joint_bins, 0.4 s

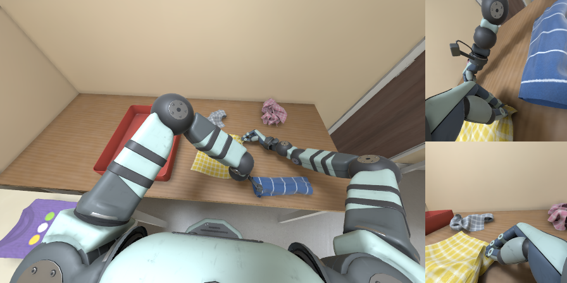R joints 82 41 46 78 -29 -10 -23, 582 -121 28, -1 87 -50, 100 5 7, 0, tips 14 34 105, 18 39 105, 7 41 107, -8 36 47. L joints 107 -15 56 104 49 29 -1, 400 -122 28, 0 0 -100, -89 46 0, 0, tips 14 -31 106, 16 -42 105, 6 -39 106, -9 -36 47. Torso joints 715. Base. Head 5 55. Camera 126 4 638, 57 5 -82, 9 -100 0

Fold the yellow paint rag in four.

149 127 125 155 143 148 127 0 128 128 128 128 128 128 128 128 128 128 128 128 145 142 135 153 137 126 140 0 128 128 128 128 128 128 128 128 128 128 128 128 128 128 128 128 128 128
